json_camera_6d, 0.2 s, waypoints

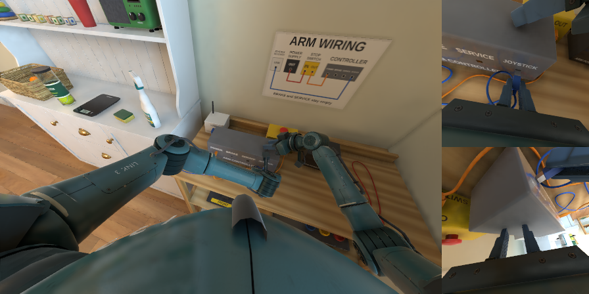R 218 -10 675, -47 4 88, -76 48 -43, 30. L 191 112 661, 24 -3 97, 94 26 -22, 14. Base. Camera 612, 0 -67 -75
{"right": {"position": [0.218, -0.010, 0.675], "rotation": [0.441, 0.875, 0.198, -0.765, 0.482, -0.428], "gripper": 0.030}, "left": {"position": [0.191, 0.112, 0.661], "rotation": [0.242, -0.967, -0.084, 0.941, 0.255, -0.224], "gripper": 0.014}, "base": [0.000, 0.000, 0.000]}

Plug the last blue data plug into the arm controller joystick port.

{"right": {"position": [0.218, 0.005, 0.684], "rotation": [0.457, 0.873, 0.169, -0.763, 0.483, -0.429], "gripper": 0.030}, "left": {"position": [0.194, 0.106, 0.666], "rotation": [0.243, -0.967, -0.083, 0.941, 0.255, -0.223], "gripper": 0.000}, "base": [0.000, 0.000, 0.000]}
